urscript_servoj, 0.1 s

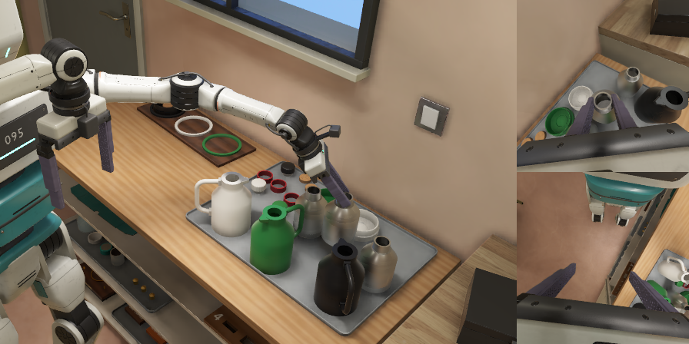R joints 136 17 -98 89 -47 96 -108, 371 -34 435, 0 0 -100, 0 100 0, 128. L joints 87 39 -88 41 -112 57 34, 744 496 207, 54 26 -80, 43 -90 -1, 41. Torso joints 389. Base. Camera 1063 -668 1107, -36 73 -58, 88 47 5
servoj([2.3672, 0.2908, -1.7188, 1.5570, -0.8124, 1.6793, -1.8907]) # right
rq_move(0) # right
servoj([1.5212, 0.6783, -1.5290, 0.7192, -1.9501, 0.9902, 0.5881]) # left
rq_move(173) # left
set_torso([0.389])
set_base([0.000, 0.000, 0.0000])

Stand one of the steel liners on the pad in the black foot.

servoj([2.3681, 0.2923, -1.7184, 1.5603, -0.8124, 1.6781, -1.8891]) # right
servoj([1.5984, 0.6851, -1.5152, 0.7317, -1.9444, 1.0681, 0.5638]) # left
rq_move(192) # left
